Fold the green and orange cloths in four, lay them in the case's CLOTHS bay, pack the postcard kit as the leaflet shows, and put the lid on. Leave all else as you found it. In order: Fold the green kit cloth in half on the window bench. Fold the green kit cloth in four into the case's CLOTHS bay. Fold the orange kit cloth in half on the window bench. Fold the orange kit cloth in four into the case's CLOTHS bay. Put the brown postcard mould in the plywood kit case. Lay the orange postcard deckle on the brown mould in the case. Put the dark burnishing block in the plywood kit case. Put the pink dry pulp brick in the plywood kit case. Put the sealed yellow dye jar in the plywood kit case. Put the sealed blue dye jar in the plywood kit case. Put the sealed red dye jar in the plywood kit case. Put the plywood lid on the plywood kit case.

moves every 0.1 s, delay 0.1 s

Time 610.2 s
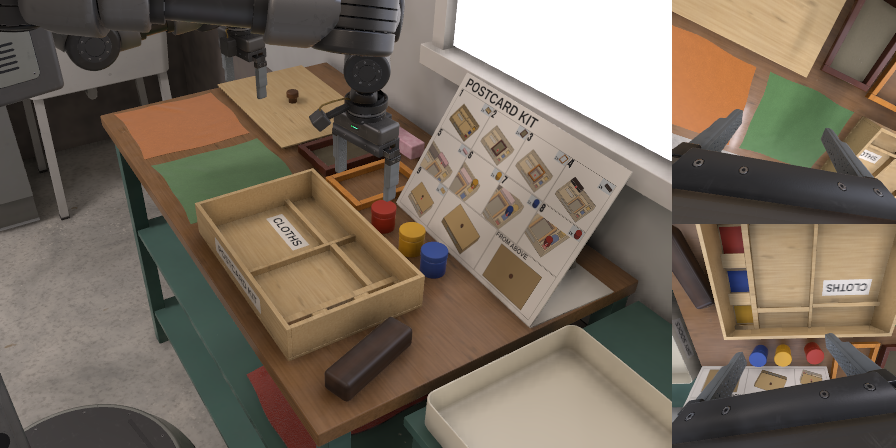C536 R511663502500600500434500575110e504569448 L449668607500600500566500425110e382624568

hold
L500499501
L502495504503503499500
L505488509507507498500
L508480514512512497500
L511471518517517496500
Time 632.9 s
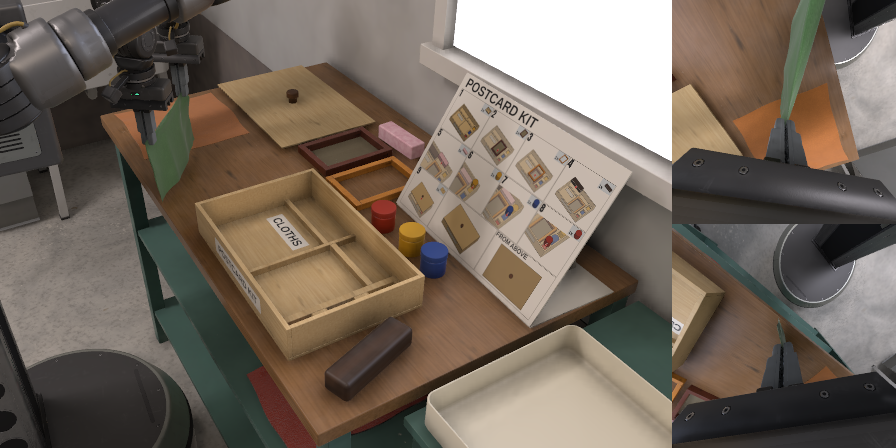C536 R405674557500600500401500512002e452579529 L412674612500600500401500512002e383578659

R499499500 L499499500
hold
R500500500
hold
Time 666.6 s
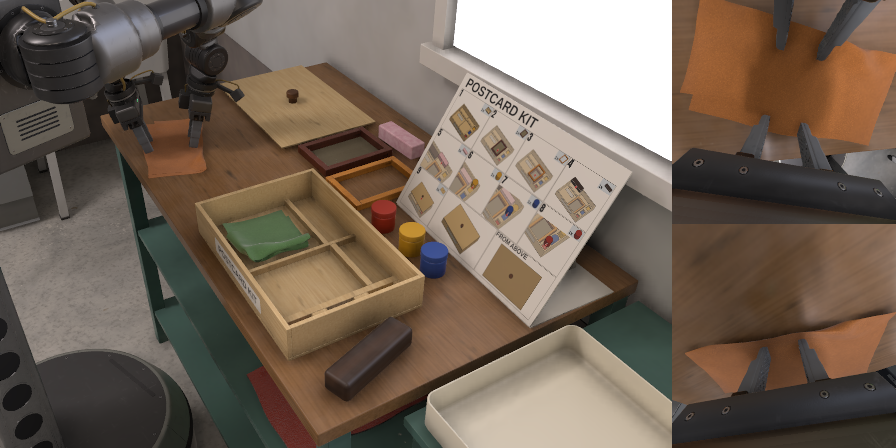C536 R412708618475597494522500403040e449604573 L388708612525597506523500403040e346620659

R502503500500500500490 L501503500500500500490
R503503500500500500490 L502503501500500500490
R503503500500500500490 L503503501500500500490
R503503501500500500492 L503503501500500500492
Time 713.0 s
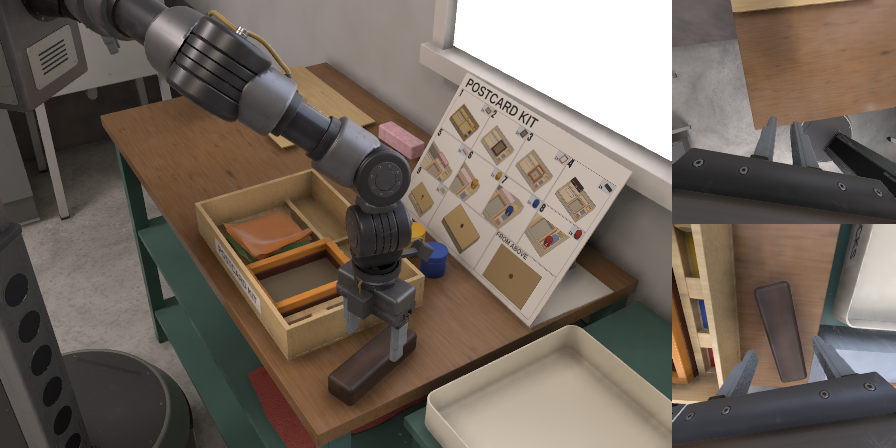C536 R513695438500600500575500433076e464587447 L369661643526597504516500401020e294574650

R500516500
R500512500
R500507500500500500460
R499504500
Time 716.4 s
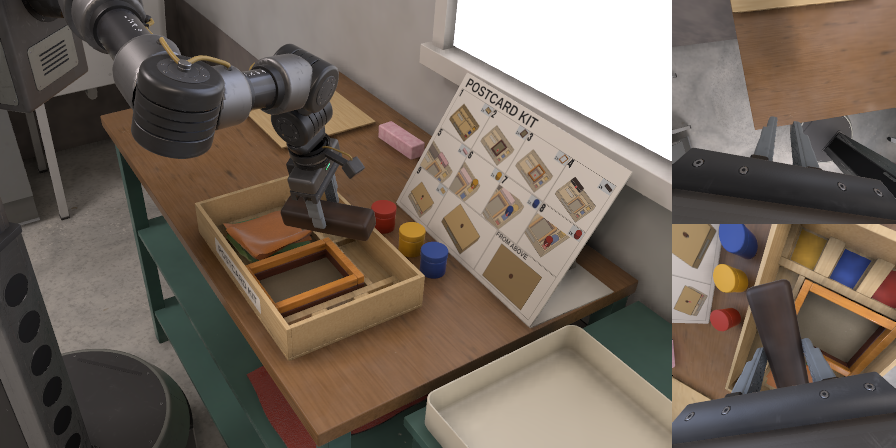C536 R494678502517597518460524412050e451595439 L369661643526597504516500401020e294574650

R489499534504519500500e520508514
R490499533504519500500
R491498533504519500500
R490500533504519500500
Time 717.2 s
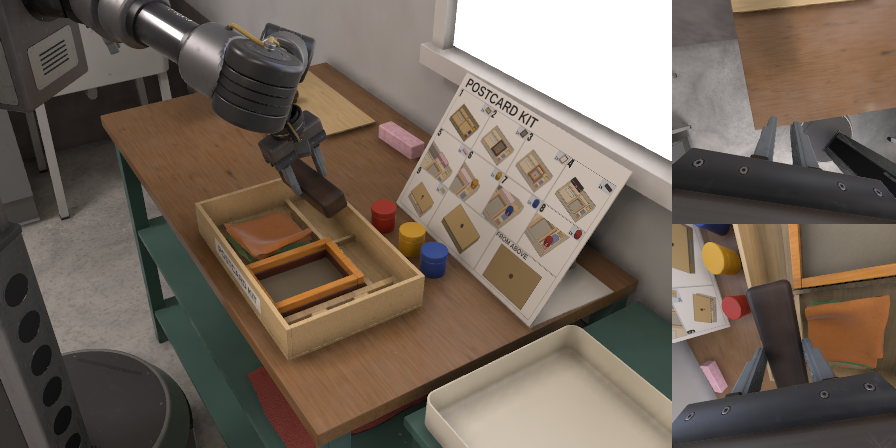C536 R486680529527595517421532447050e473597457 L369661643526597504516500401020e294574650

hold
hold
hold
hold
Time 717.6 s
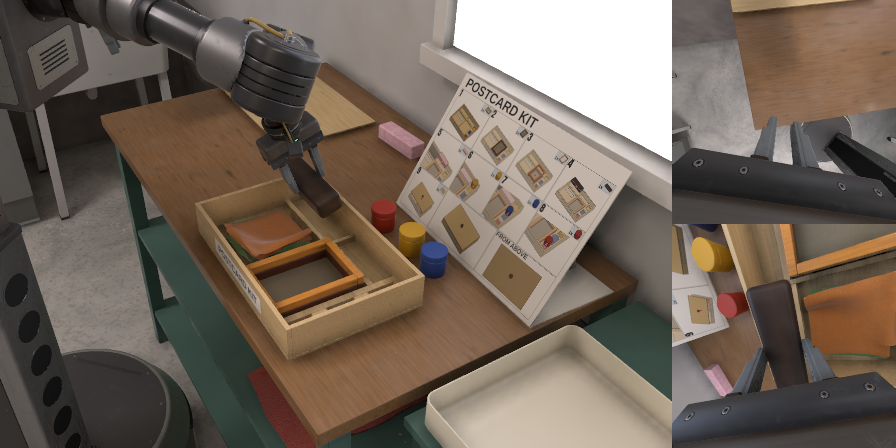C536 R485681532528595516418532453050e479597463 L369661643526597504516500401020e294574650

R503512505500500499500
R507525509500501499500
R509531510499501499500e508514514
R509528508499501499500e508510515
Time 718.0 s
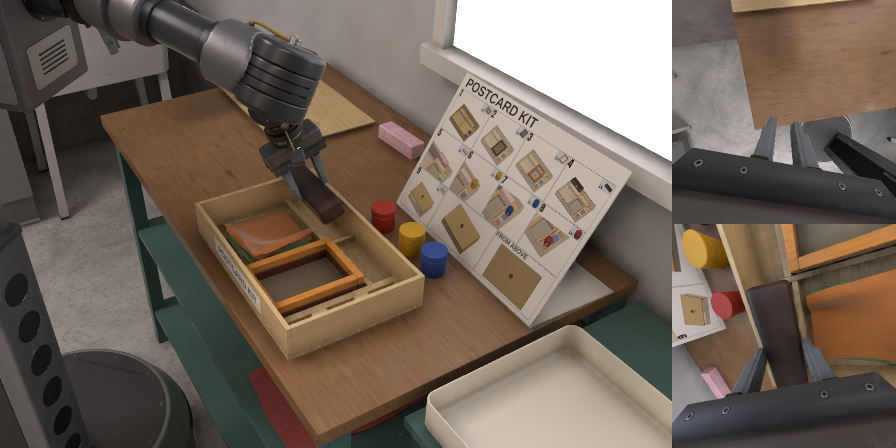C536 R487688534529594515418533453050e480598466 L369661643526597504516500401020e294574650

R507520504e516486521
R501514501e524466529
R497511501e520473529
R497510501e512488519
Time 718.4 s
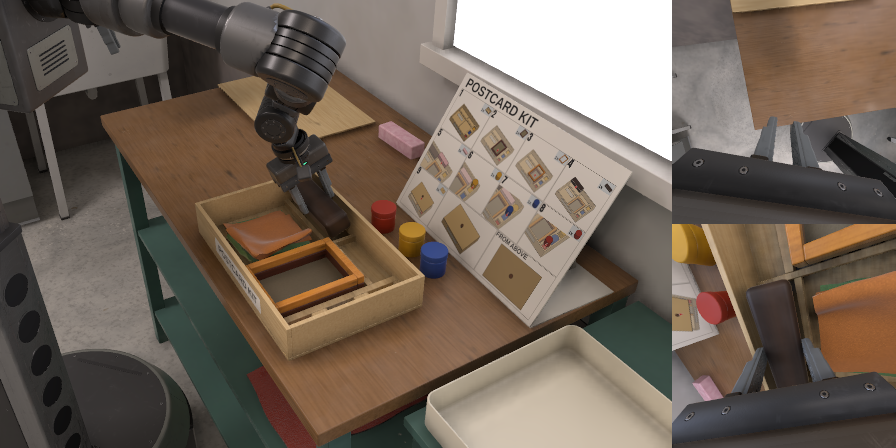C536 R489696535530594514418533453050e487594475 L369660643526597504516500401020e294574650

R499507501
hold
hold
hold
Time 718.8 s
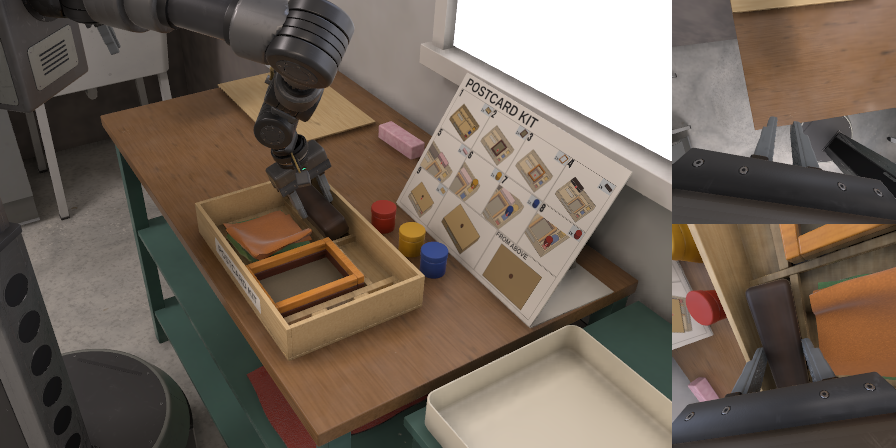C536 R489699536529594515418533454050e490591480 L369661643526597504516500401020e294574650

hold
R500500500500500500510
R500500500500500500504
R500500499
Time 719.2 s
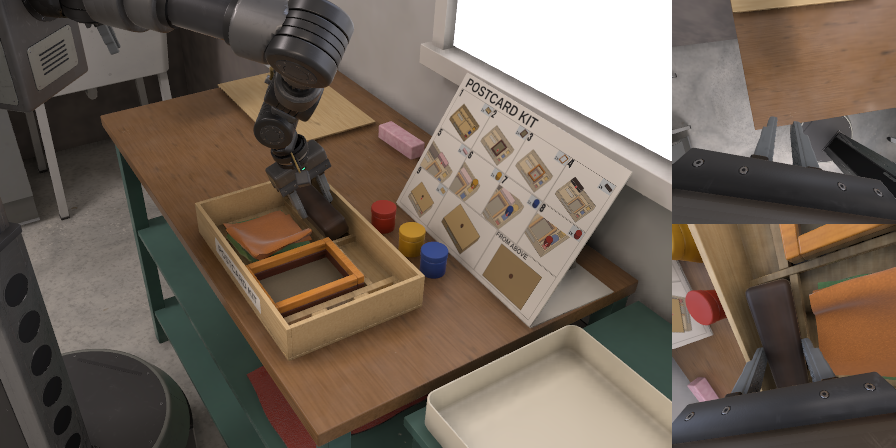C536 R489699536529594515418533454052e490591480 L369661643526597504516500401020e294574650

hold
hold
hold
R496491498
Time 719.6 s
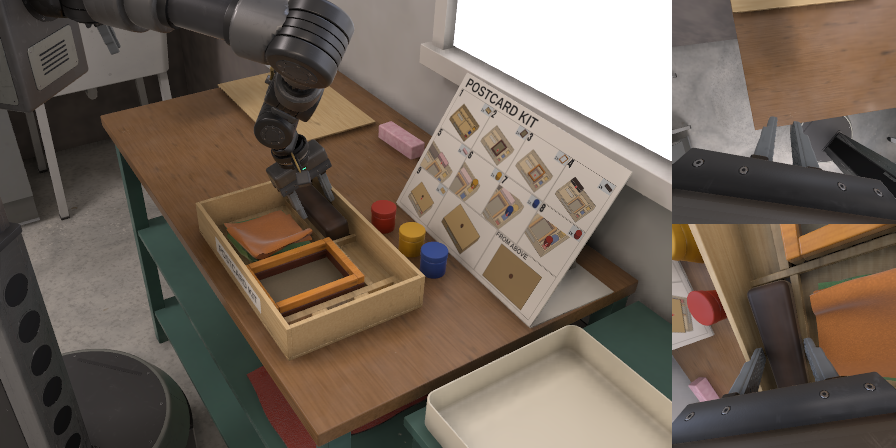C536 R489699536530594515418533454054e490591480 L369661643526597504516500401020e294574650

R491475495e494490487
R491464499e496484492
R496462509e503485504
R507472524500499500500
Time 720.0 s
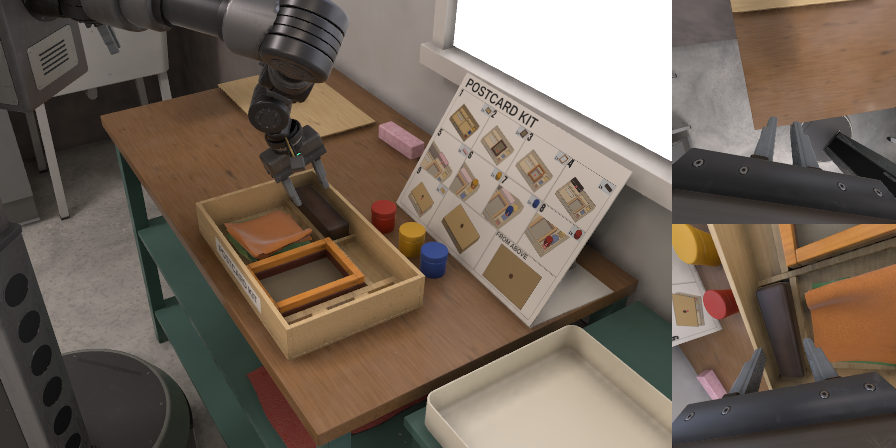C536 R486688535530594515418533454054e488588476 L369660643526597504516500401020e294574650

R518486537
R525497546499499501504
R526500549499499501500
R525500547
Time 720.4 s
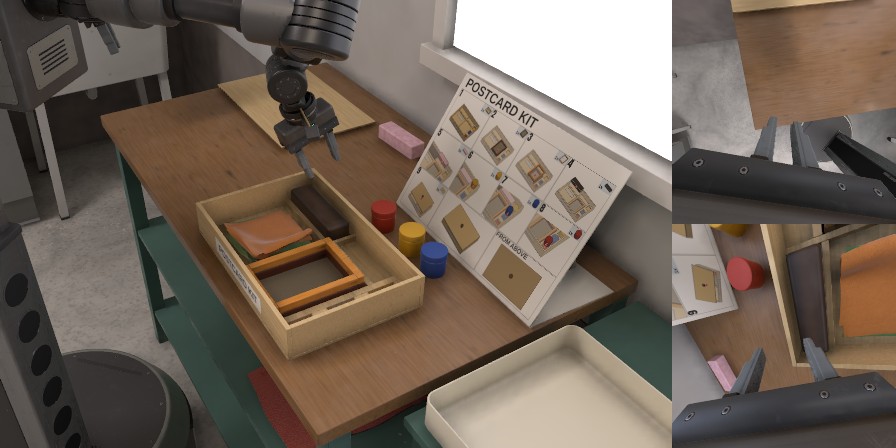C536 R494683551528595515418532452055e493586488 L369661643526597504516500401020e294574650

R525499546500499500500
R525499547500498500500
R525500546
R525500547500499501500
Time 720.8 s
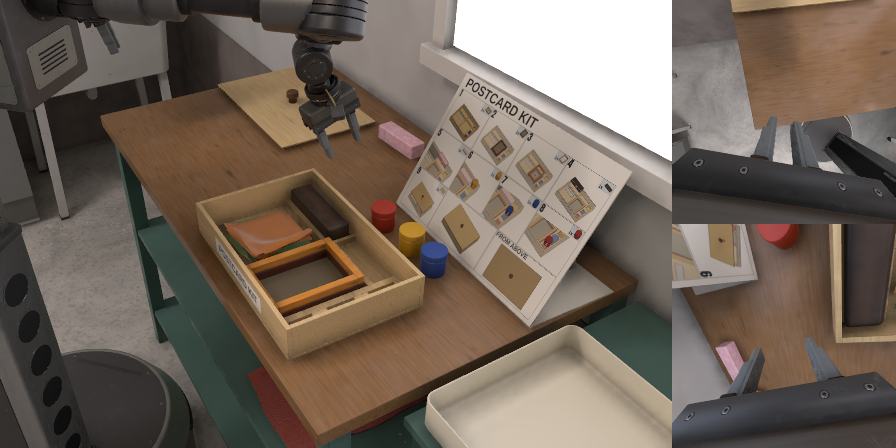C536 R504683570527595515419531450058e498587505 L369661643526597504516500401020e294574650

R525500546500499501500e504498541
R525499547
R526499546501499500500
R526502546500498500500
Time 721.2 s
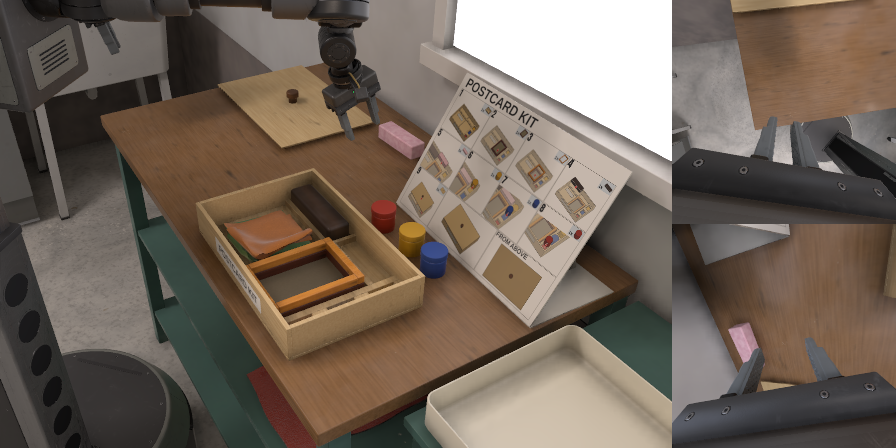C536 R515683590526595516419530449058e499587523 L369661643526597504516500401020e294574650

R528506544
R527511539500499500500
R524514531
R522517522
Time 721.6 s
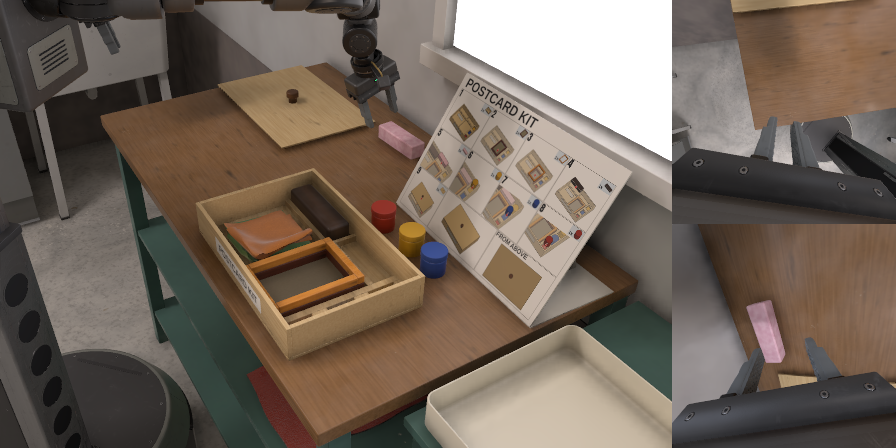C536 R526687607525596516420529448058e497589542 L369661643526597504516500401020e294574650

R522520517
R517517511
R509510505
hold
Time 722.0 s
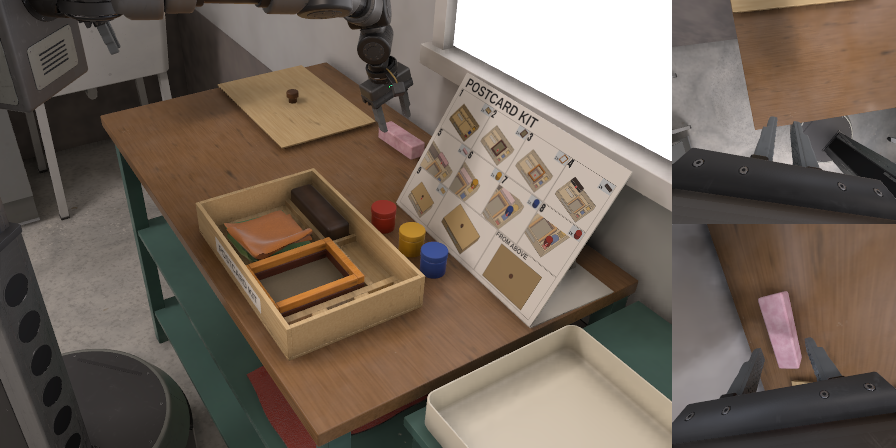C536 R533693614525596516420529448058e493595554 L369661643526597504516500401020e294574650

hold
hold
hold
R502508499500499500500
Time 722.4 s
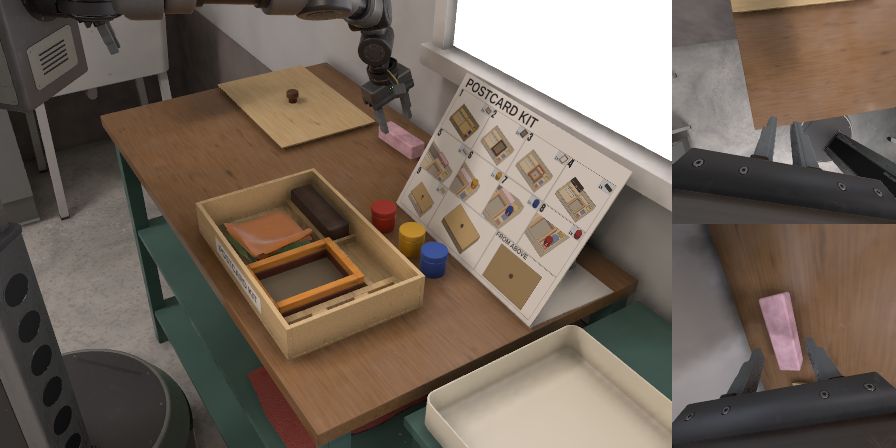C536 R533694613525595516420530448058e493596555 L369661643526597504516500401020e294574650

R505516499500499501500
R506520499
R505518502
R503515502
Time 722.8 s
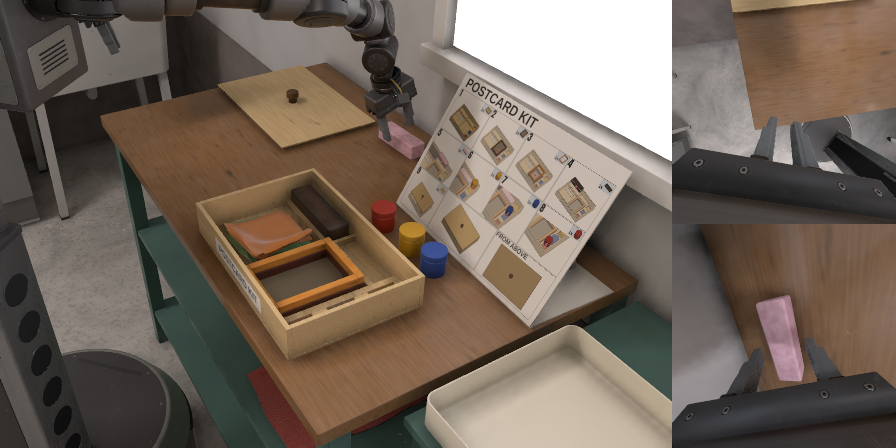C536 R535700613524596516420529447058e491600557 L369661643526597504516500401020e294574650

R500510501500500500489
R494504496499500502500
R488500492497500505500e501494501
R485498489495500507500
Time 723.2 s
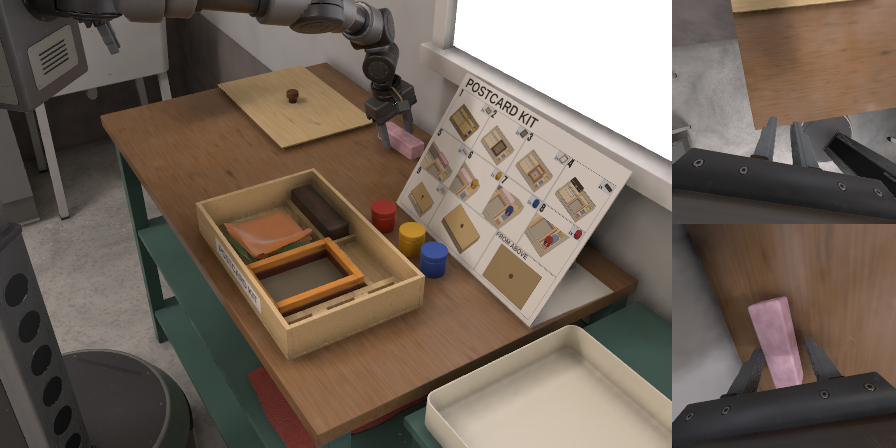C536 R534704613522596515420527447050e489603559 L369661643526597504516500401020e294574650

R484498489495500507500
R483498489495500507500
R484498490495500507500
R484498489495500507500
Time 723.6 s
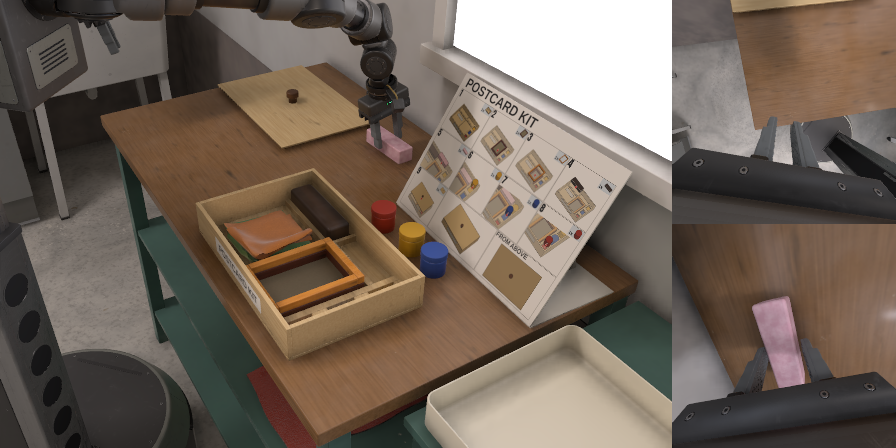C536 R528703609513599509418515445047e490601559 L369661643526597504516500401020e294574650

R484498489495500507500
R484498489495500507500
R485498490496500507500
R490499494
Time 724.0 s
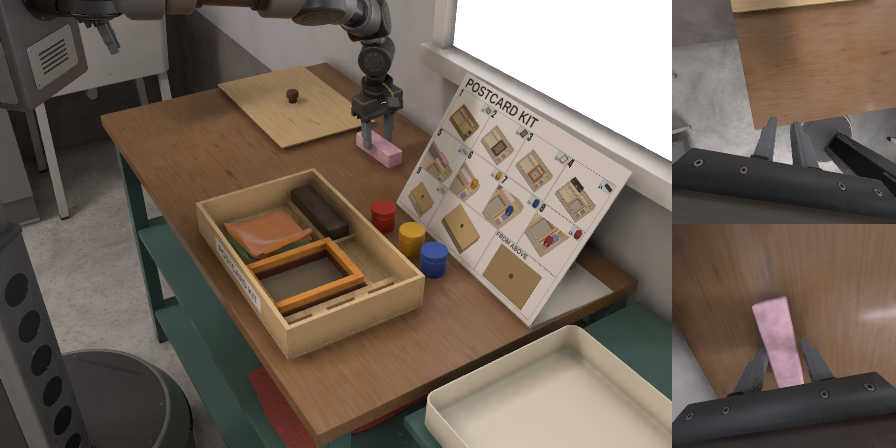C536 R522702604503600502417504445047e490600559 L369661643526597504516500401020e294574650

R496499497499500502500
hold
R500500500500500500479
R500500500500500500500
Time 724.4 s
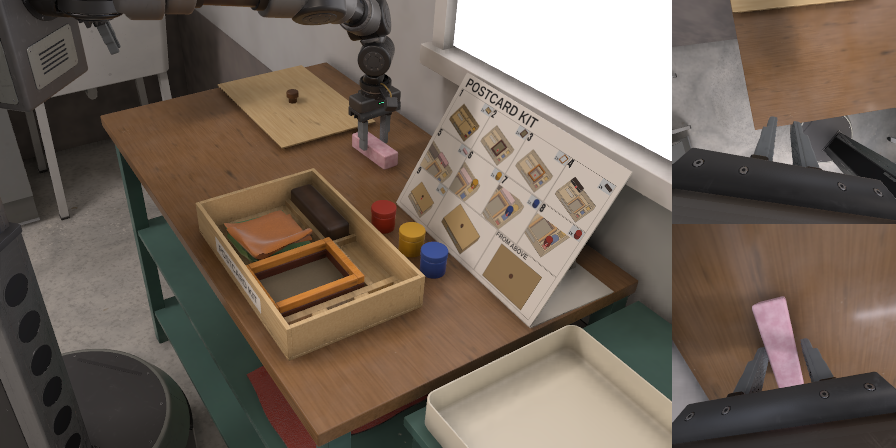C536 R520702603500600501417500445047e490599559 L369661643526597504516500401020e294574650

hold
hold
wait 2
R500481500
R500463498
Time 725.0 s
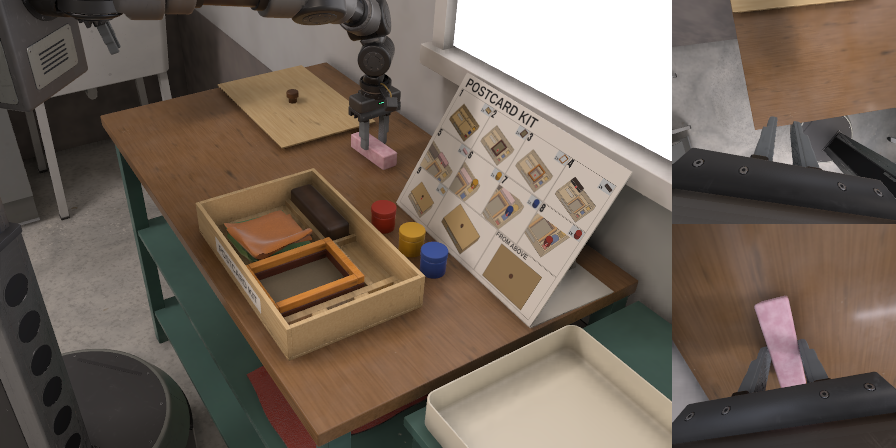C536 R520702603500600501417500445039e490599559 L369661643526597504516500401020e294574650

R499455491
R496461479501500499500
R495473464501501497500
R494487452502501497500
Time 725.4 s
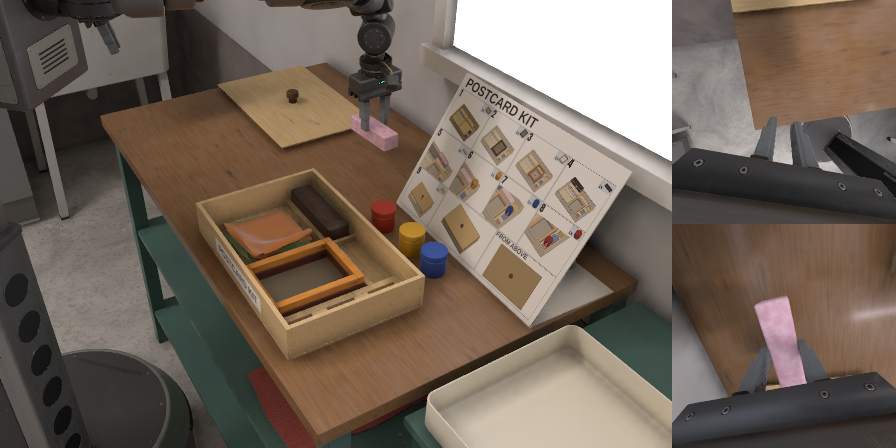C536 R519687599501600501417502445039e495589549 L369661643526597504516500401020e294574650

R493495446502501497500
R492497445502501497500
R492497446502501497500
R492497445502501497500
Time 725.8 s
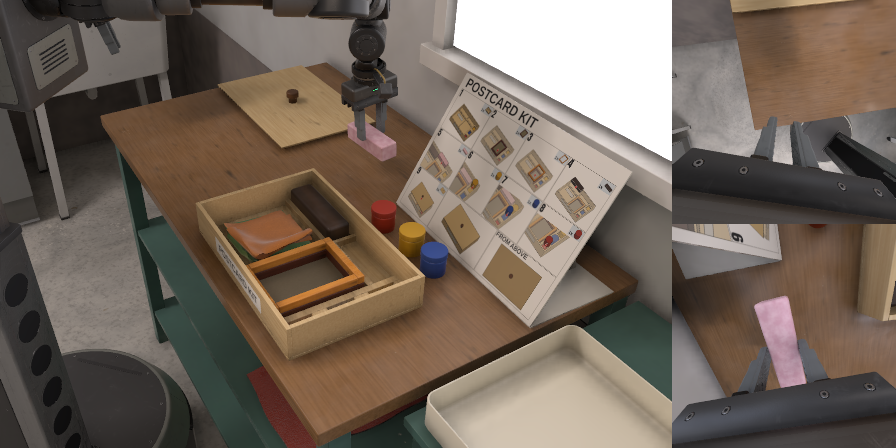C536 R517683578506600504416508446039e499587523 L369661643526597504516500401020e294574651

R492496445502501496500
R493496446503501496500e486500438
R493496445503501497500e481503437
R492497445502501497500e478504439
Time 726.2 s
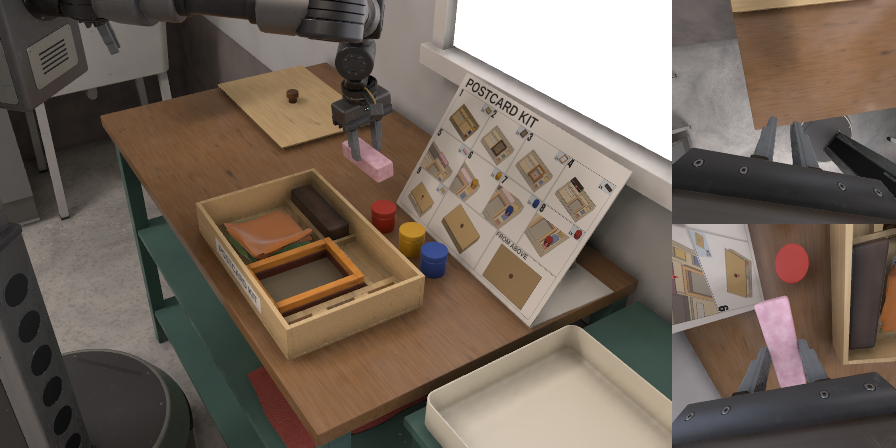C536 R514681556512599507416514448039e496586497 L369661643526597504516500401020e294574650

R492497445502501497500e474502442
R492497446502501496500e469503442
R493496445502501496500
R492496446502501496500
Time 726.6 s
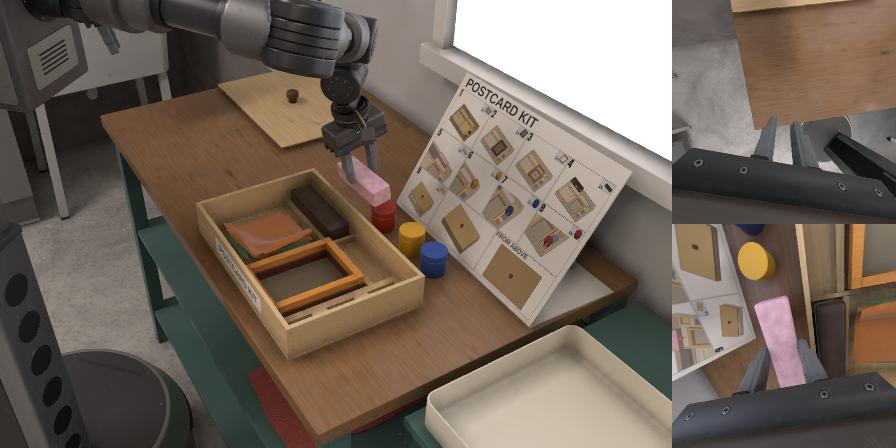C536 R511680533517598510416520449039e486587472 L369661643526597504516500401020e294574650

R493496445502501496500
R493497446503501496500e452500452
R493502452502501497500e456505461
R494508459502501497500
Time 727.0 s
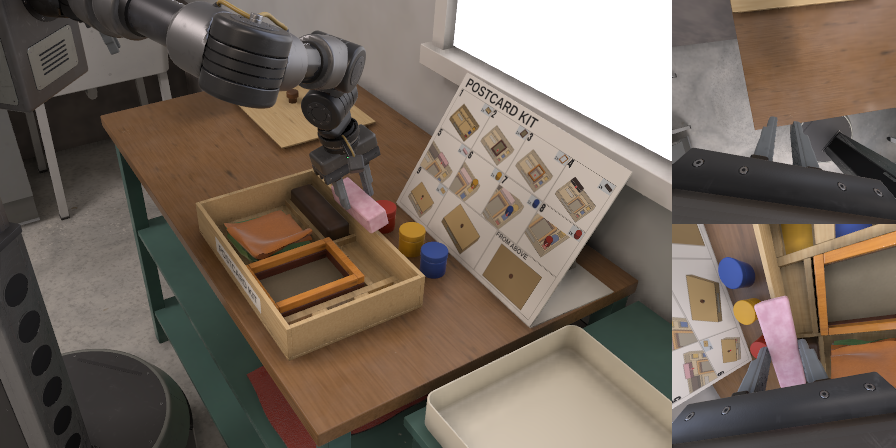C536 R508679510523596513417527451039e468587451 L369661643526597504516500401020e294574650

R496507475
hold
R500500500
hold
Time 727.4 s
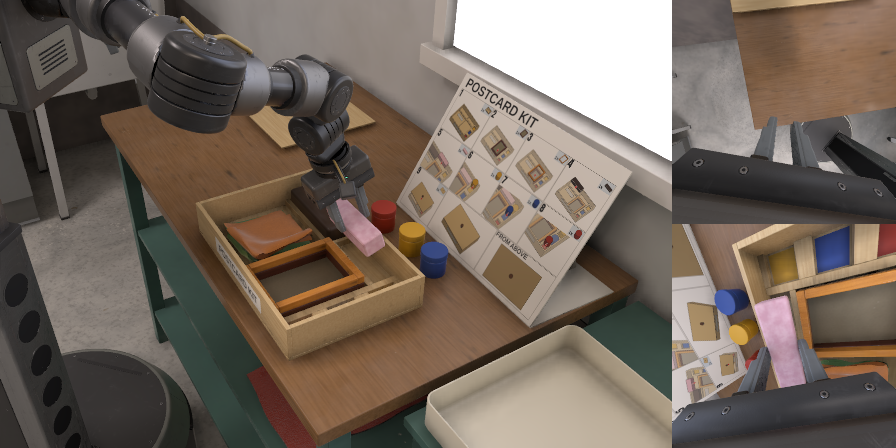C536 R506681499526595515417530452039e458588442 L369660643526597504516500401020e294574650

hold
R504513501
R507526503
R510533505500501500500
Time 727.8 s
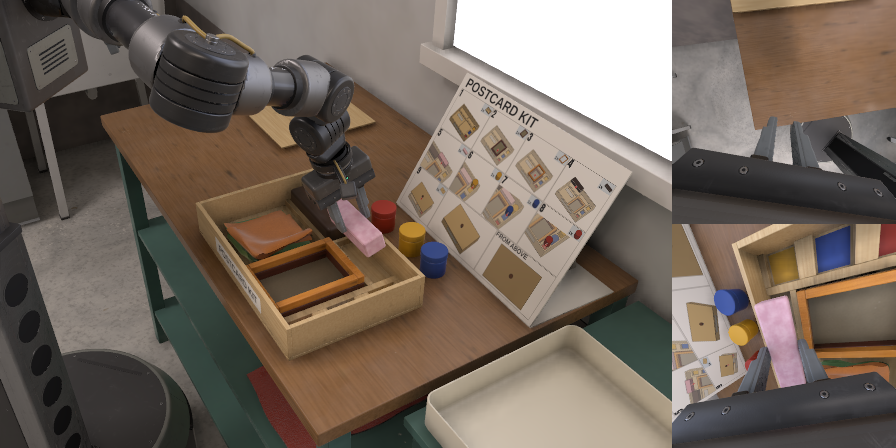C536 R507683499525596515417529452039e458589443 L369661643526597504516500401020e294574650

R509532505
R505523503e505517507
R501512501e501511503
R499506500e500508502
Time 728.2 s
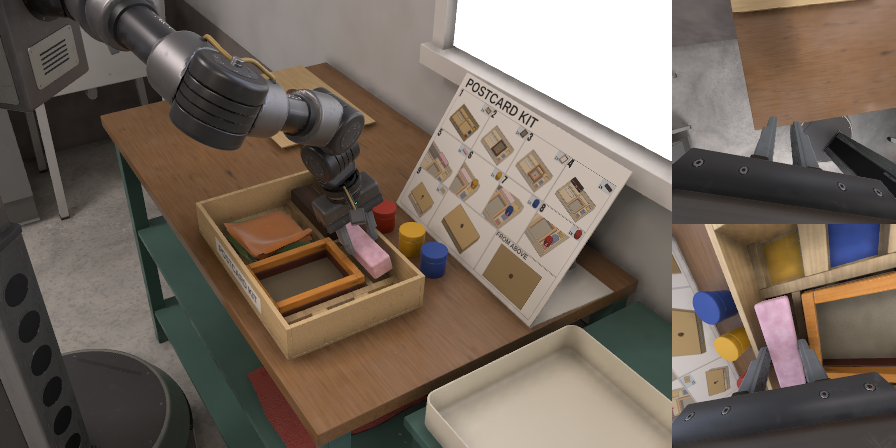C536 R510696501525596515417529453039e462597447 L369661643525597504516500401020e294574650

R499506500e500505501
R500504500
R500502500
hold
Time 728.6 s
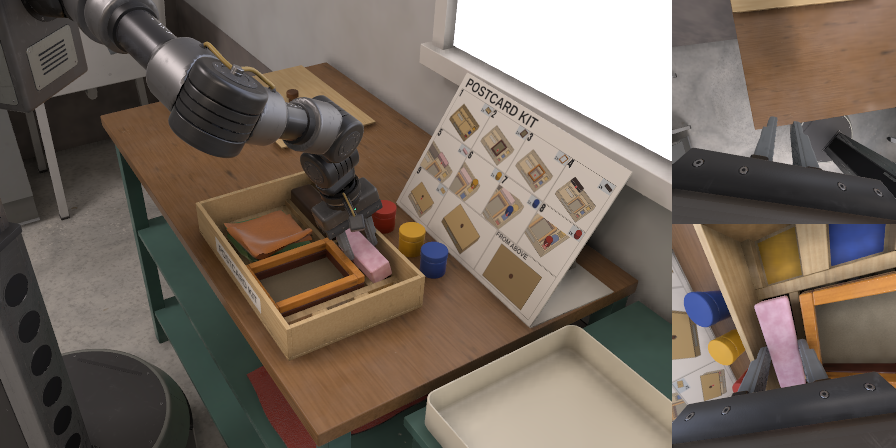C536 R510698501526596515417529453039e462600447 L369661643526597504516500401020e294574650

hold
hold
hold
R500500500500500500510
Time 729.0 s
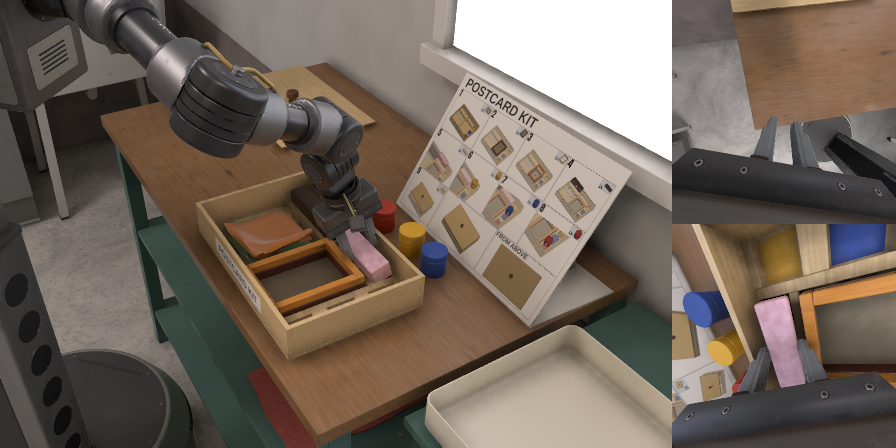C536 R510699501526596515417529453039e462600447 L369661643526597504516500401020e294574650

hold
R500496500
R500481500
R502465502499500500500
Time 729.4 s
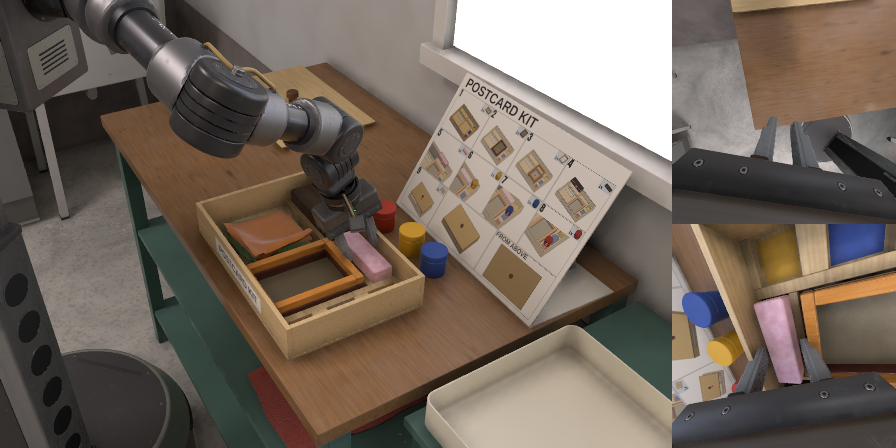C536 R510699501525596514417529453045e462599447 L369661643526597504516500401020e294574650

R516465509497500504497
R531477518495500508500
R544488525494500511500e552489552
R546497526493500513533e551495562
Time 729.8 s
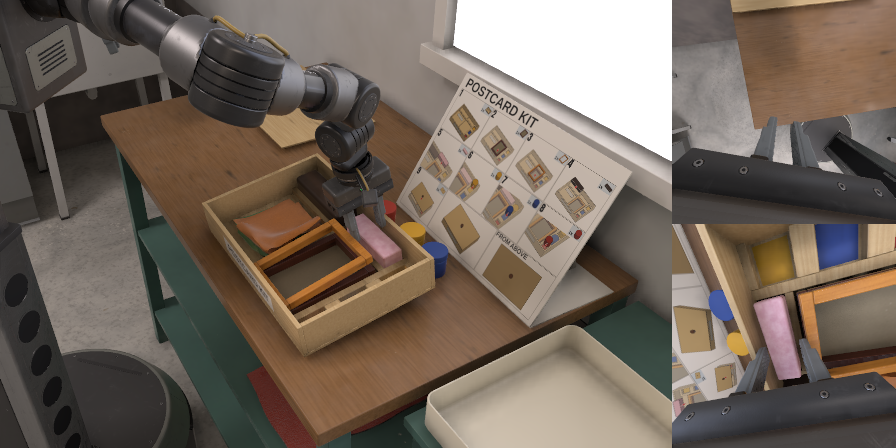C536 R515688504518598511415521452041e471591454 L368660643526597504516500401020e294574650

R542505523493500512500
R535508519493500510500
R519506510
hold
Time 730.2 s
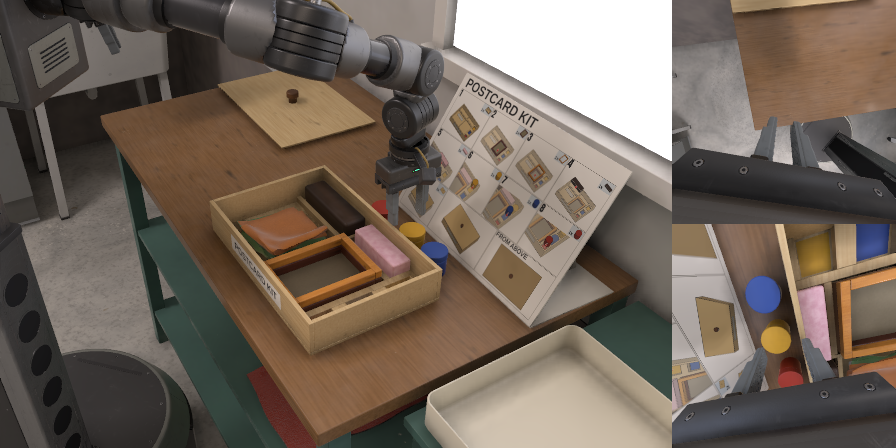C536 R533689513501600501413502451057e490588480 L369661643525597504516500401020e294573651

hold
R500499498500500500500
R500500499
hold
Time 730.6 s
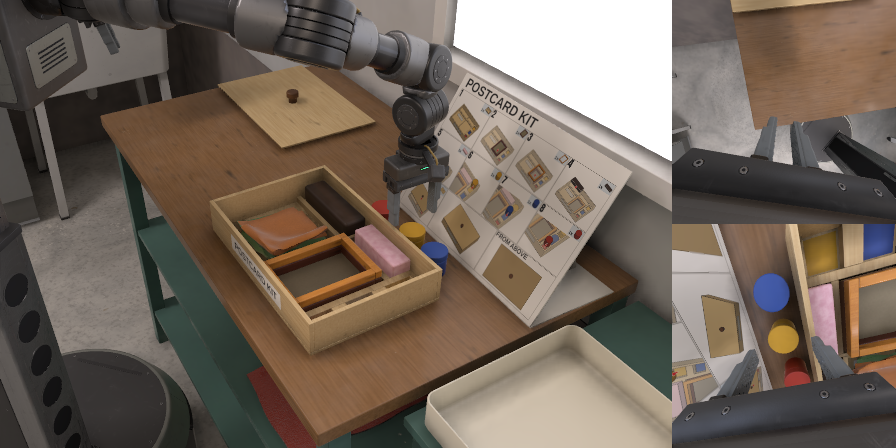C536 R534689514500600500413500451074e492588484 L369660643526597504516500401020e294573651

hold
hold
hold
hold
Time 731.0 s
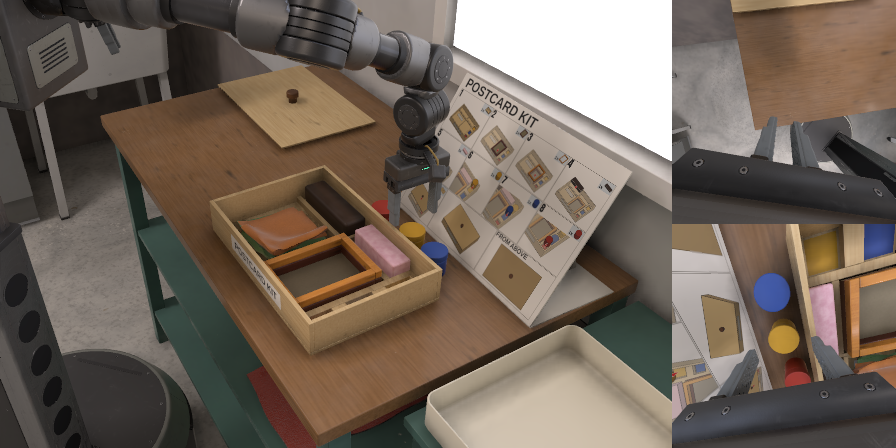C536 R534689514500600500413500451074e492588484 L369661643526597504516500401020e294573651

R500495500500507500500
R500490500500514500488
R500490500500518500500
R499494500500518500500
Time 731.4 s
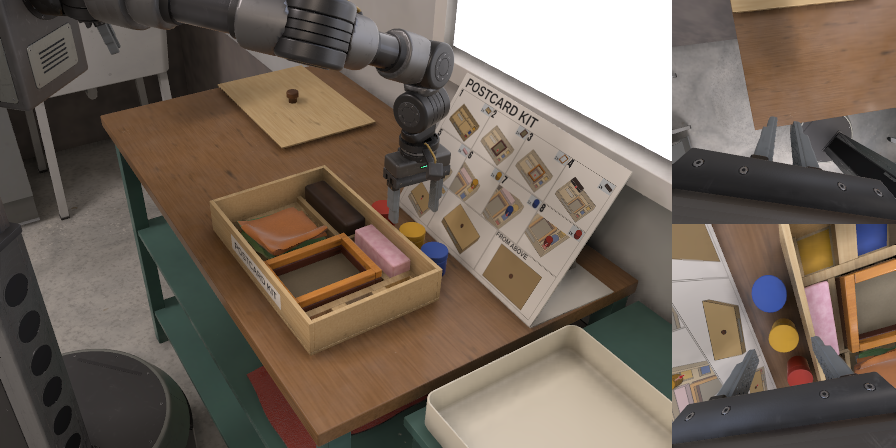C536 R534688514500600500409500459072e491588483 L369661643526597504516500401020e294573651

R500498501500518500500
R500499501500518500500
R500500501500518500500e498504498
R500500500500518500500
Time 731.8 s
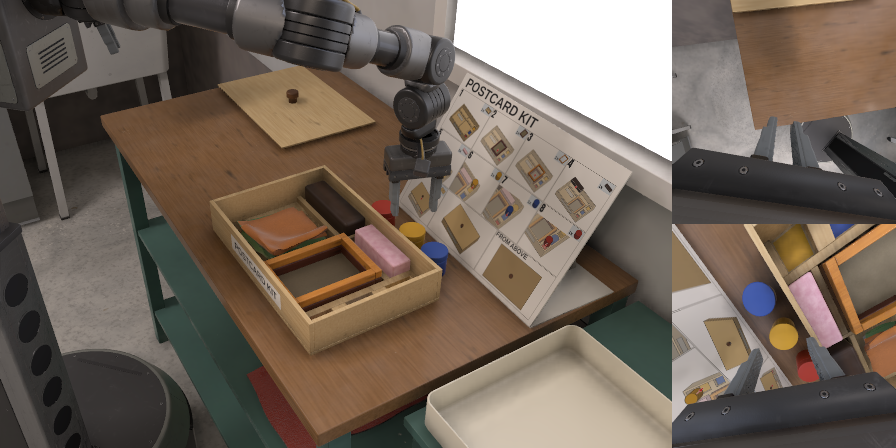C536 R534686514500600500401500484062e491588482 L369661643526597504516500401020e294573651

R500500500500518500500
R500500500500518500500
R499501500500518500500
R499501500500518500500
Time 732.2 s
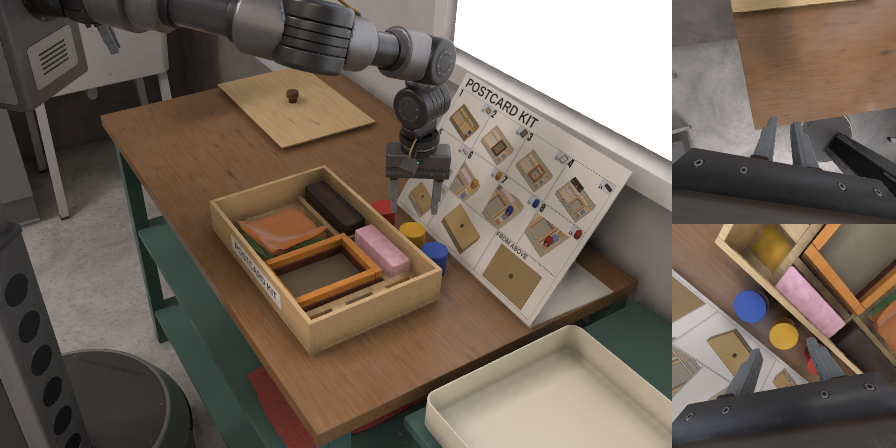C536 R534686514500600500400500510062e491589482 L369660643526597504516500401020e294574650

R500501500500518500500
R500502500500518500500
R500506500500517500500
R500509500500515500500e500505502
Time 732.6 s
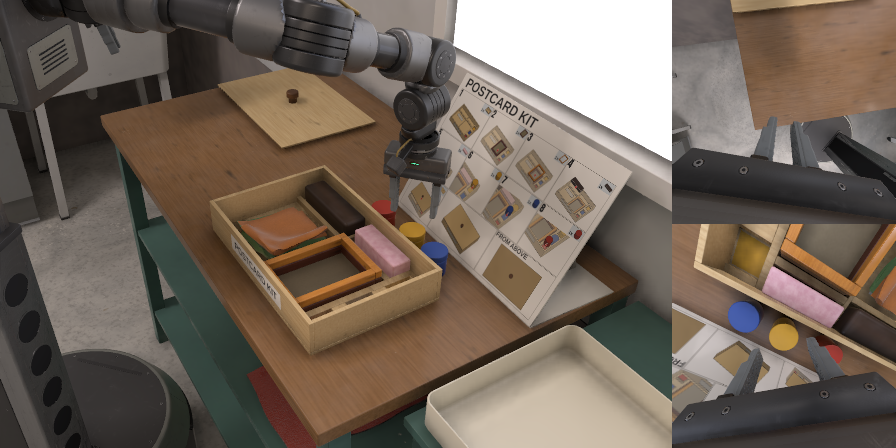C536 R534687514500600500406500535062e491590482 L369661643526597504516500401020e294574650

R500506500500510500500
hold
hold
R499500500
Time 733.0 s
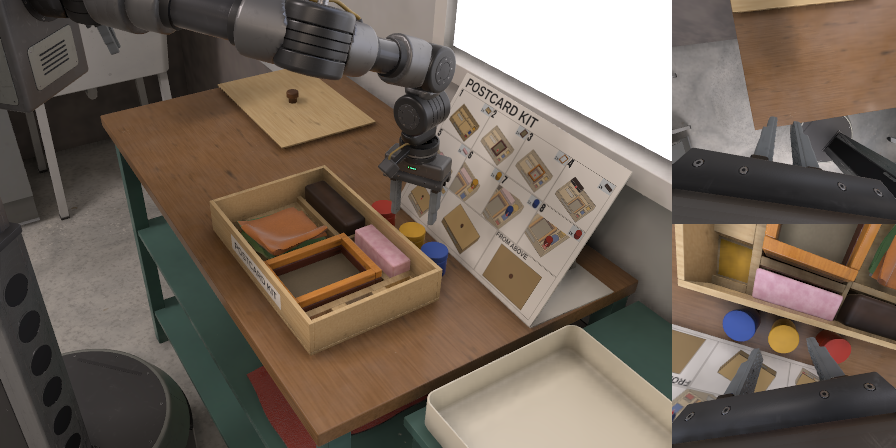C536 R534689514500600500413500549062e491591483 L369661643526597504516500401020e294574650

hold
R499504500
R500511499e503497506
R500517499500499499500e505495509
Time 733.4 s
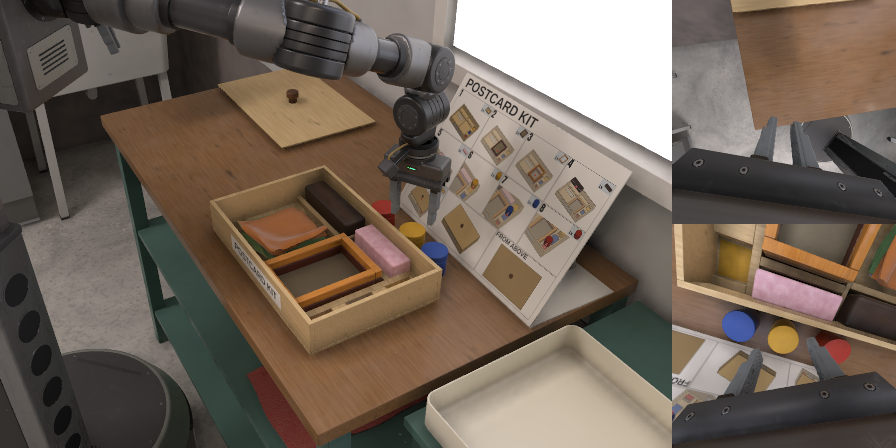C536 R534690514500600500413500549062e491591483 L369661643526597504516500401020e294574650

R500518500e505494511
R499515501e505495511
R499512500
R499507500500500500473
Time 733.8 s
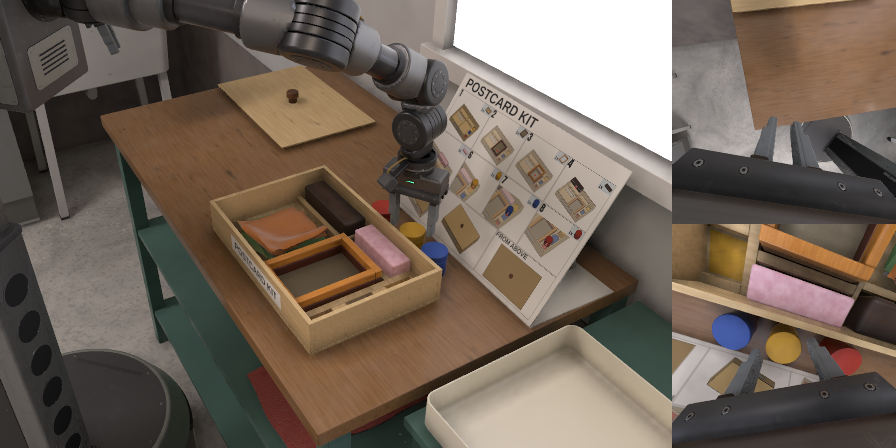C536 R534697514500600500412500548062e493589488 L369661643526597504516500401020e294574650

R500504499
R500502500
hold
hold
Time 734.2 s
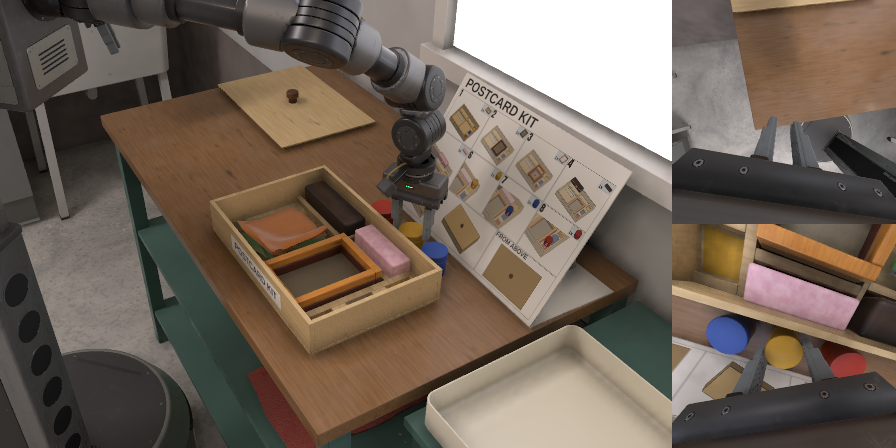C536 R534699514500600500412500548048e494589489 L369661643526597504516500401020e294574650

hold
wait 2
R500483500e498493491
R500465500
R500454499
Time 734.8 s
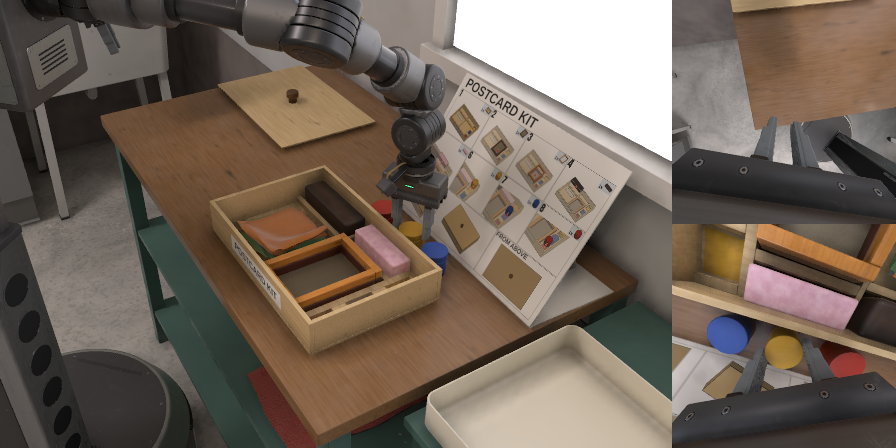C536 R534697515500600500412500548048e493588488 L369661643526597504516500401020e294574650

R499453499500499500500
R497462493500494500500
R496474487500488501500
R496486481500484501500e493490484
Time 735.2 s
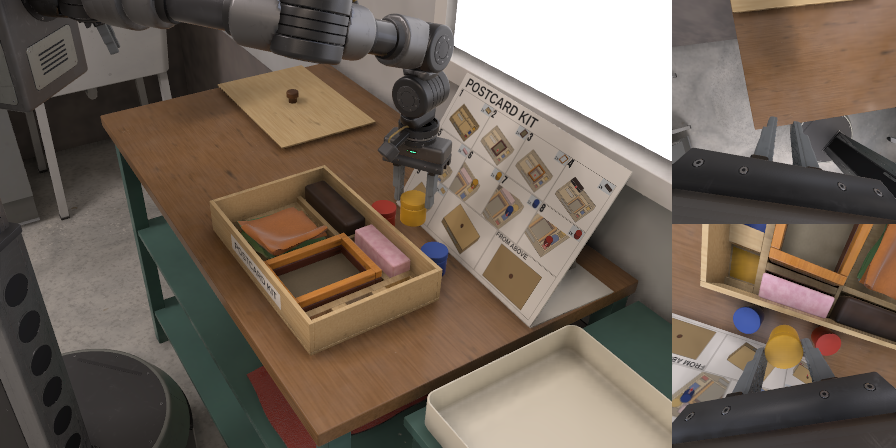C536 R534679514501600500411501545048e490585479 L369661643526597504516500401020e294574650

R496495480500482500500
R495498479500481500500
R494498479500481500500
R494498479500482500500
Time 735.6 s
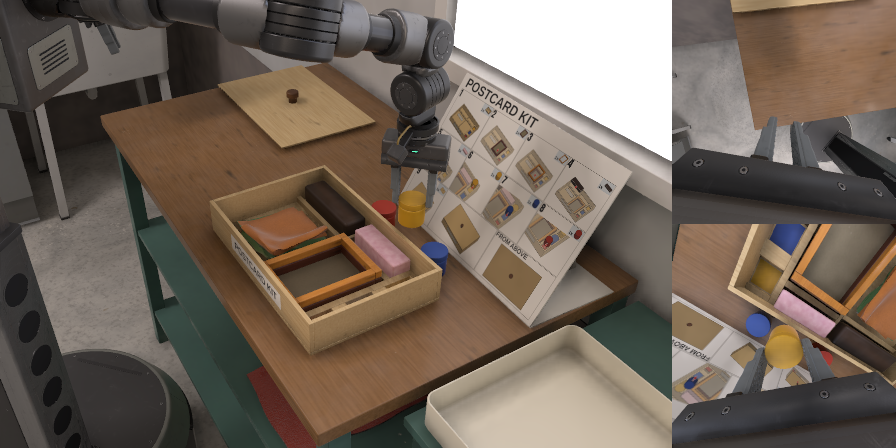C536 R532676505500600500402500522048e487581473 L369661643526597504516500401020e294574650

R494499479500482500500
R495499478500481500500
R495499479500481500500
R494499478500481500500
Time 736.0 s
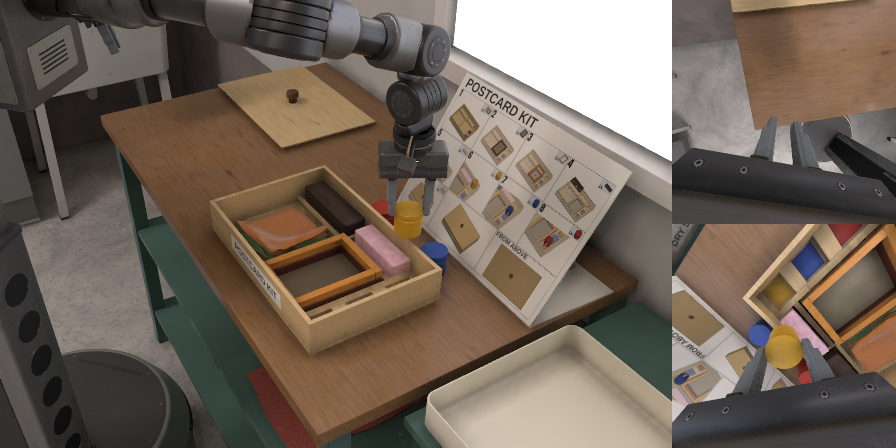C536 R530675497500600500400500495048e483578468 L369661643526597504516500401020e294574650

R494499480500481500500
R495498479500481500500
R495499480500482500500e492496490
R495505480500483500500
